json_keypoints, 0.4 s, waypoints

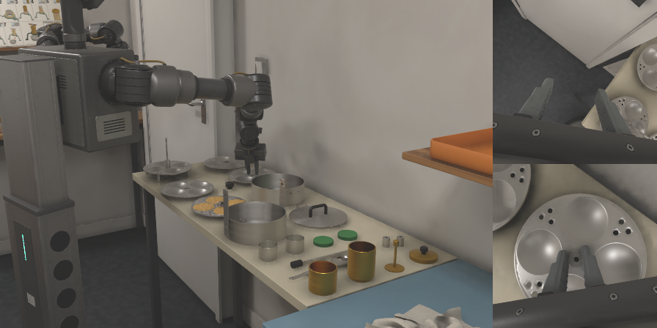R 671 -122 832, 37 25 -89, 55 -83 0, 20. L 539 394 1078, 42 6 -91, 14 -99 0, 60. Base. Camera -838 -1536 1455, 69 67 -28, 69 -72 -1
{"right": {"points": [626.2, -151.5, 939.1, 660.0, -105.3, 831.7, 681.9, -138.4, 831.7]}, "left": {"points": [488.8, 387.5, 1186.3, 544.6, 354.8, 1077.6, 533.5, 434.0, 1077.5]}, "base": [0.0, 0.0, 0.000]}

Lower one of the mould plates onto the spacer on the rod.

{"right": {"points": [608.6, -123.6, 1074.4, 645.0, -83.9, 966.7, 657.0, -99.9, 966.7]}, "left": {"points": [488.8, 387.2, 1186.3, 544.8, 354.5, 1077.7, 533.7, 433.7, 1077.5]}, "base": [0.1, 0.0, 0.000]}
